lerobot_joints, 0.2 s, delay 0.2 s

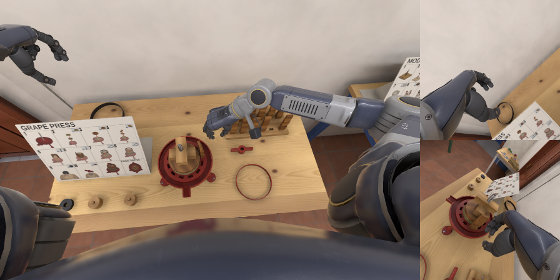R joints 48 66 -108 98 89 -47 -46, 391 -59 244, 1 0 -100, 1 100 0, 20, tips 15 29 124, 24 64 126, 6 64 126, -10 41 65, -21 39 59. L joints 78 68 -53 110 72 -84 6, 470 339 516, 17 -4 -98, -96 21 -18, 52, tips 15 -13 124, 24 -80 126, 6 -80 125, -10 -40 66, -21 -39 60. Torso joints 806. Base. Head -5 65. Camera 94 -4 845, 42 -4 -91, -9 -100 0
{"right_j1.pos": 48.1, "right_j2.pos": 66.4, "right_j3.pos": -108.1, "right_j4.pos": 97.6, "right_j5.pos": 89.3, "right_j6.pos": -46.8, "right_j7.pos": -46.1, "right_grip.pos": 20, "right_thumb_x.pos": 15.2, "right_thumb_y.pos": 29.5, "right_thumb_z.pos": 124.5, "right_index_x.pos": 23.7, "right_index_y.pos": 64.1, "right_index_z.pos": 125.6, "right_middle_x.pos": 6.3, "right_middle_y.pos": 64.1, "right_middle_z.pos": 125.5, "right_ring_x.pos": -9.9, "right_ring_y.pos": 40.8, "right_ring_z.pos": 65.4, "right_little_x.pos": -21.2, "right_little_y.pos": 39.4, "right_little_z.pos": 59.4, "left_j1.pos": 77.9, "left_j2.pos": 68.0, "left_j3.pos": -53.1, "left_j4.pos": 110.3, "left_j5.pos": 71.7, "left_j6.pos": -83.8, "left_j7.pos": 6.2, "left_grip.pos": 54, "left_thumb_x.pos": 15.1, "left_thumb_y.pos": -13.0, "left_thumb_z.pos": 124.3, "left_index_x.pos": 24.1, "left_index_y.pos": -80.0, "left_index_z.pos": 125.7, "left_middle_x.pos": 6.4, "left_middle_y.pos": -80.0, "left_middle_z.pos": 125.0, "left_ring_x.pos": -9.9, "left_ring_y.pos": -40.2, "left_ring_z.pos": 66.2, "left_little_x.pos": -21.1, "left_little_y.pos": -38.8, "left_little_z.pos": 59.8, "t1.pos": 805.9, "forward.pos": 0.0, "left.pos": 0.0, "turn_left.pos": 0.0, "pan.pos": -5.1, "tilt.pos": 65.0}

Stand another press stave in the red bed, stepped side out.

{"right_j1.pos": 65.0, "right_j2.pos": 66.5, "right_j3.pos": -112.8, "right_j4.pos": 98.3, "right_j5.pos": 82.7, "right_j6.pos": -39.4, "right_j7.pos": -35.1, "right_grip.pos": 22, "right_thumb_x.pos": 15.4, "right_thumb_y.pos": 29.3, "right_thumb_z.pos": 124.5, "right_index_x.pos": 23.7, "right_index_y.pos": 64.3, "right_index_z.pos": 125.6, "right_middle_x.pos": 6.3, "right_middle_y.pos": 65.1, "right_middle_z.pos": 125.5, "right_ring_x.pos": -9.9, "right_ring_y.pos": 39.8, "right_ring_z.pos": 66.3, "right_little_x.pos": -20.9, "right_little_y.pos": 39.4, "right_little_z.pos": 59.7, "left_j1.pos": 77.8, "left_j2.pos": 68.0, "left_j3.pos": -53.1, "left_j4.pos": 110.2, "left_j5.pos": 71.7, "left_j6.pos": -83.8, "left_j7.pos": 6.2, "left_grip.pos": 54, "left_thumb_x.pos": 15.0, "left_thumb_y.pos": -13.1, "left_thumb_z.pos": 124.4, "left_index_x.pos": 24.1, "left_index_y.pos": -80.1, "left_index_z.pos": 125.6, "left_middle_x.pos": 6.3, "left_middle_y.pos": -79.7, "left_middle_z.pos": 125.0, "left_ring_x.pos": -9.9, "left_ring_y.pos": -40.2, "left_ring_z.pos": 65.6, "left_little_x.pos": -20.9, "left_little_y.pos": -38.7, "left_little_z.pos": 59.8, "t1.pos": 805.5, "forward.pos": -0.1, "left.pos": 0.0, "turn_left.pos": 0.0, "pan.pos": -5.1, "tilt.pos": 65.0}
